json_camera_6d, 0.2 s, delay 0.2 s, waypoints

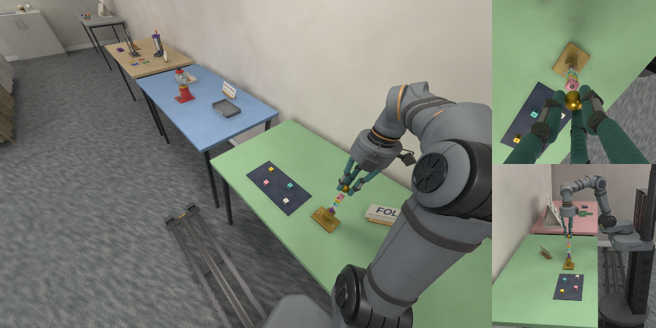R 328 77 608, -5 69 72, 43 66 -61, 24. Base. Camera 731, 0 -68 -74
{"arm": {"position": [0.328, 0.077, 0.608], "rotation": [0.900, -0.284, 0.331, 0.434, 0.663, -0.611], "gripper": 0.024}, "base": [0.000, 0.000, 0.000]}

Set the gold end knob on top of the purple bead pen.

{"arm": {"position": [0.330, 0.087, 0.620], "rotation": [0.896, -0.289, 0.338, 0.442, 0.660, -0.607], "gripper": 0.019}, "base": [0.000, -0.001, 0.000]}
